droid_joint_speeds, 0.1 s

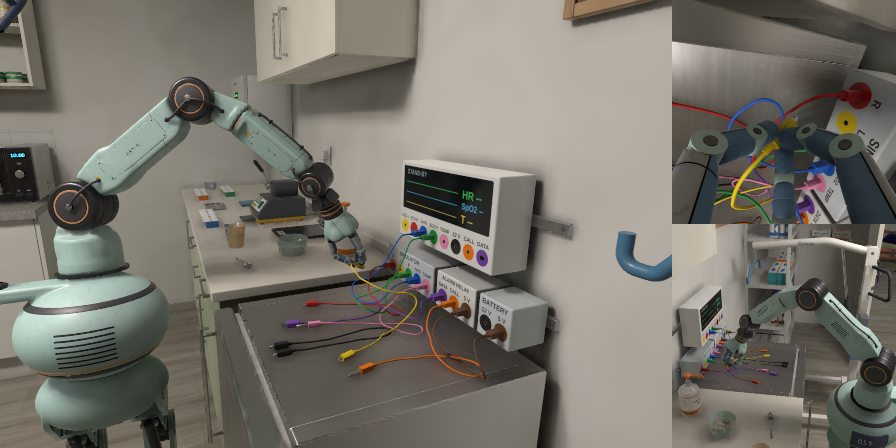R joints 110 46 87 31 27 -25, -220 -654 109, -2 -45 -89, -32 -84 43, 4, tips 0 -14 146, 3 2 142, -11 7 145. Torso joints 281. Base. Camera -1205 -197 483, 90 -36 -24, -37 -93 0

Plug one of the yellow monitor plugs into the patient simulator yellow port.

[0.07, 0.07, 0.13, 1.59, -0.28, -0.61, 1.00, 0.000, 0.000, 0.000, 0.000, 0.000, 0.000, 0.000, 0.000, 0.000, 0.000, 0.000, 0.000, 0.00]
